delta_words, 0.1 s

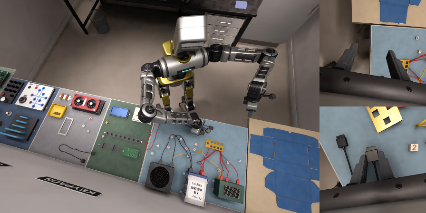R 241 1038 189, 39 90 -21, -48 0 -88, 23. L 515 880 284, 29 91 -31, -41 -17 -89, 59. Base. Camera 1935, -5 94 34, 100 5 0

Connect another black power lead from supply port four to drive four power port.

R left 23 up 18 near 13 cw 8 tipleft 1 close 23 L left 7 down 4 near 1 cw 1 B500500500
